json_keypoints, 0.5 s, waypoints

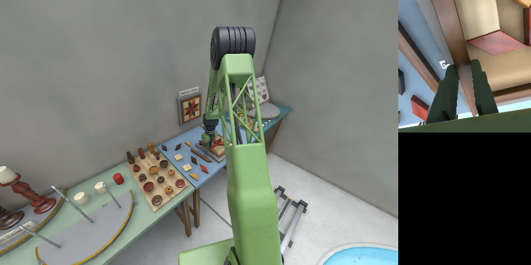R 743 -53 47, 0 0 -100, 45 -90 0, 20. Base. Head -12 36. Camera 25 176 721, 79 -17 -58, -21 -98 0
{"arm": {"points": [742.6, -53.5, 166.5, 734.2, -35.4, 46.5, 752.1, -71.4, 46.5]}, "base": [0.0, 0.0, 0.000], "head": [-0.212, 0.621]}

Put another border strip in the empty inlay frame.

{"arm": {"points": [737.5, -55.2, 162.4, 729.7, -42.2, 42.2, 746.0, -70.1, 42.5]}, "base": [0.1, -0.1, 0.000], "head": [-0.210, 0.622]}
